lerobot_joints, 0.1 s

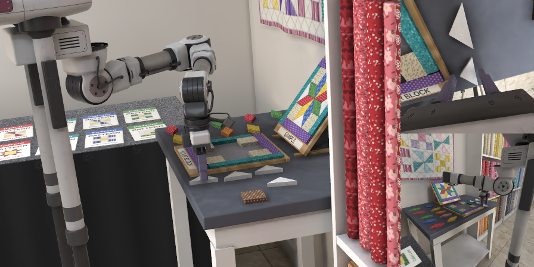R joints -16 95 94 135 89 84 -103, 453 -263 26, 0 0 -100, -27 -96 0, 53. Torso joints 577. Base. Camera -121 -1822 619, 33 90 -28, 92 -37 -9
{"j1.pos": -16.4, "j2.pos": 95.4, "j3.pos": 93.5, "j4.pos": 135.4, "j5.pos": 88.7, "j6.pos": 83.7, "j7.pos": -103.2, "grip.pos": 48, "t1.pos": 576.7, "forward.pos": 0.0, "left.pos": 0.0, "turn_left.pos": 0.0}

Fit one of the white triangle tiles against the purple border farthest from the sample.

{"j1.pos": -16.4, "j2.pos": 95.1, "j3.pos": 94.4, "j4.pos": 135.4, "j5.pos": 89.5, "j6.pos": 83.3, "j7.pos": -103.3, "grip.pos": 48, "t1.pos": 576.7, "forward.pos": -0.1, "left.pos": -0.2, "turn_left.pos": 0.0}
